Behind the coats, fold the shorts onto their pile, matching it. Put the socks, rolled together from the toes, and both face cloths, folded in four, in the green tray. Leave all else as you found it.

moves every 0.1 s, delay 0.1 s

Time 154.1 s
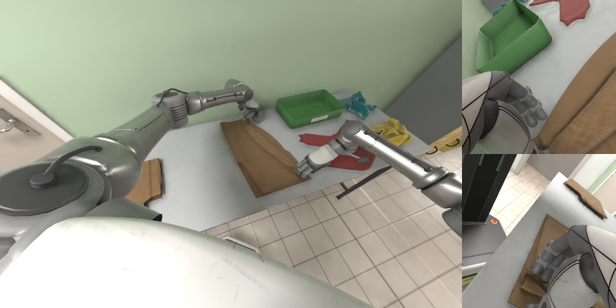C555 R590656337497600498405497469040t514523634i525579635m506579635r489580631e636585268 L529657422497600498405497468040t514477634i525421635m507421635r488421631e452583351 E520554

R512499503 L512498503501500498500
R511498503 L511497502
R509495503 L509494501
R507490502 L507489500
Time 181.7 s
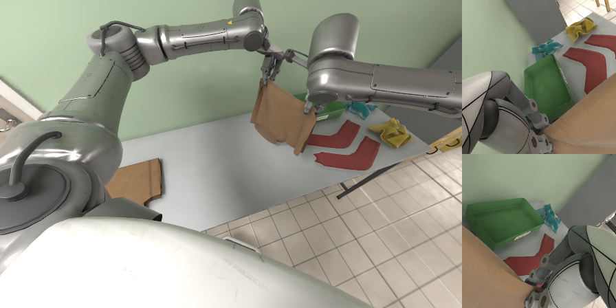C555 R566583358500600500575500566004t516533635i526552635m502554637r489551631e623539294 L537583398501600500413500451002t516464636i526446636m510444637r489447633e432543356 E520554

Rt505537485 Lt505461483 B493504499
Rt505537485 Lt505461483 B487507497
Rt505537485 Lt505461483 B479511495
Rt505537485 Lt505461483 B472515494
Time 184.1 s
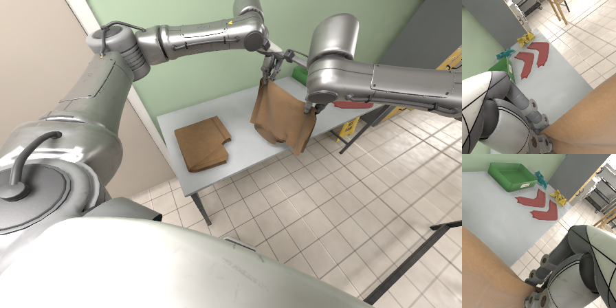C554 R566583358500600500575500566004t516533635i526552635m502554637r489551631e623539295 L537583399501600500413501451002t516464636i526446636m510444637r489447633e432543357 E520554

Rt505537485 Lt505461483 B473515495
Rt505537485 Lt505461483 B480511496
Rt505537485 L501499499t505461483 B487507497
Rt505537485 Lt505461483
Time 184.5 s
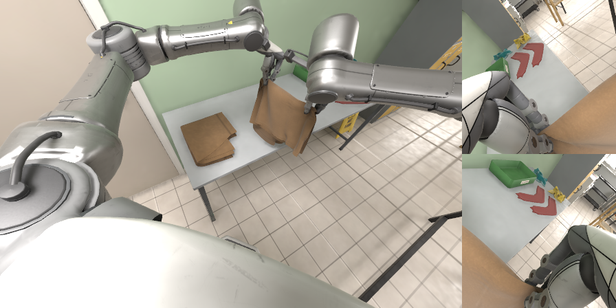C554 R566583358500600500575500566004t516533635i526552635m502554637r489551631e624539295 L538583399501600500413501451002t516464636i526446636m510444637r489447633e433543357 E520554

Rt505537485 Lt505461483 B498505499
Rt505537485 Lt505461483 B497515496
Rt505537485 Lt505461483 B495528493
Rt505537485 Lt505461483 B493539490
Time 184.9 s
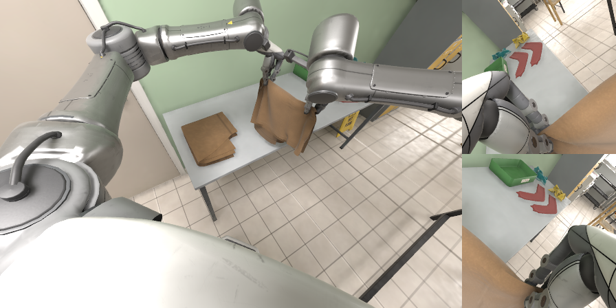C555 R565583358499600500575501566004t516533635i526552635m502554637r489551631e620539294 L537583398500600500413500451002t516464636i526446636m510444637r489447633e429543356 E520554

Rt505537485 Lt505461483 B491549489
Rt505537485 Lt505461483 B489557487
Rt505537485 Lt505461483 B488563485
Rt505537485 Lt505461483 B488566483
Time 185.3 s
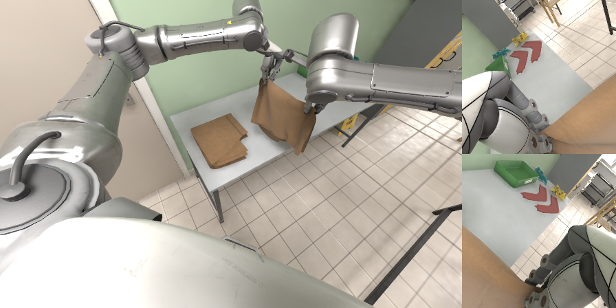C555 R566583358500600500575500566004t516533635i526552635m502554637r489551631e623539294 L537583398501600500413500451002t516464636i526446636m510444637r489447633e432543356 E520554

Rt505537485 Lt505461483 B488568483
Rt505537485 Lt505461483 B489566484
Rt505537485 Lt505461483 B489563485
Rt505537485 Lt505461483 B490557487
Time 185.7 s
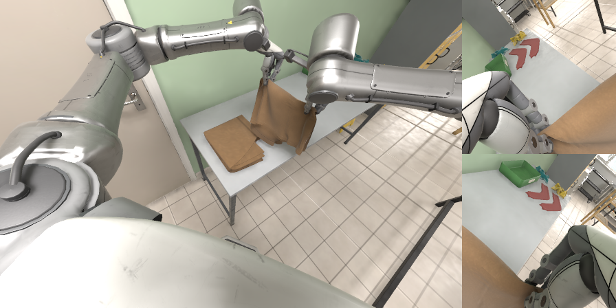C555 R566583358500600500575500566004t516533635i526552635m502554637r489551631e624539294 L537583398501600500413501451002t516464636i526446636m510444637r489447633e432543356 E520554

Rt505537485 Lt505461483 B491549488
Rt505537485 Lt505461483 B493539490
Rt505537485 Lt505461483 B494528493
Rt505537485 Lt505461483 B496516496
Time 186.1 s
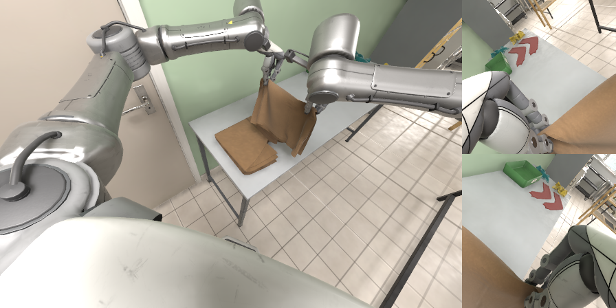C555 R567583358500600500575500566004t516533635i526552635m502554637r489551631e625539293 L538583398501600500413501451002t516464636i526446636m510444637r489447633e433543356 E520554

Rt505537485 Lt505461483
Rt505537485 Lt505461483
Rt505537485 Lt505461483
Rt505537485 Lt505461483
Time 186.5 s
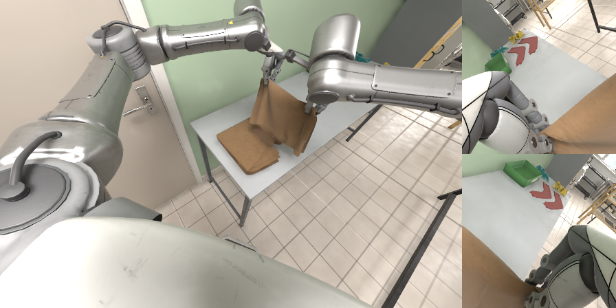C555 R566583358500600500575500566004t516533635i526552635m502554637r489551631e623539294 L537583398500600500413500451002t516464636i526446636m510444637r489447633e431543356 E520554

Rt505537485 Lt505461483
Rt505537485 Lt505461483
Rt505537485 Lt505461483
Rt505537485 Lt505461483
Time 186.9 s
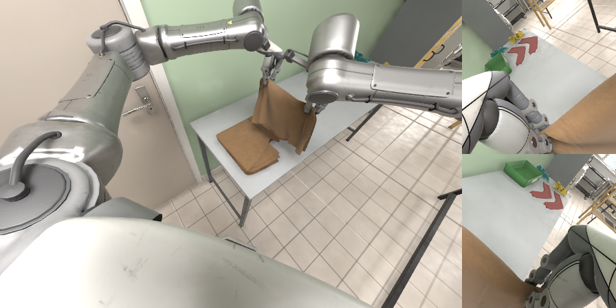C555 R566583358500600500575500566004t516533635i526552635m502554637r489551631e623539294 L537583398501600500413501451002t516464636i526446636m510444637r489447633e432543356 E520554

Rt505537485 Lt505461483
Rt505537485 Lt505461483
Rt505537485 Lt505461483
Rt505537485 Lt505461483
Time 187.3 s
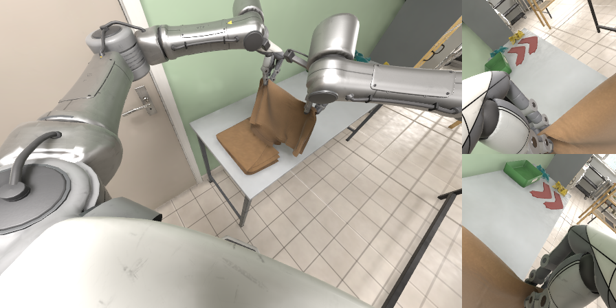C555 R566583358500600500575500566004t516533635i526552635m502554637r489551631e623539294 L537583398501600500413500451002t516464636i526446636m510444637r489447633e432543356 E520554

Rt505537485 Lt505461483
Rt505537485 Lt505461483
Rt505537485 Lt505461483
Rt505537485 Lt505461483
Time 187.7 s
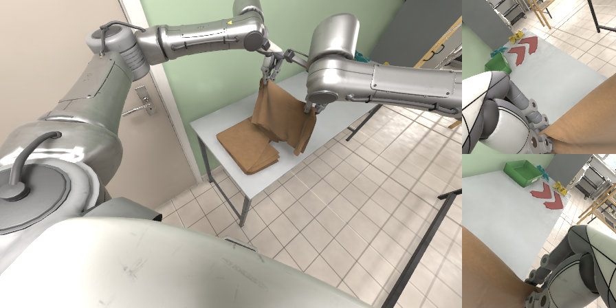C555 R566583358500600500575500566004t516533635i526552635m502554637r489551631e623539294 L537583398501600500413500451002t516464636i526446636m510444637r489447633e432543356 E520554

Rt505537485 Lt505461483
Rt505537485 Lt505461483
Rt505537485 Lt505461483
Rt505537485 Lt505461483
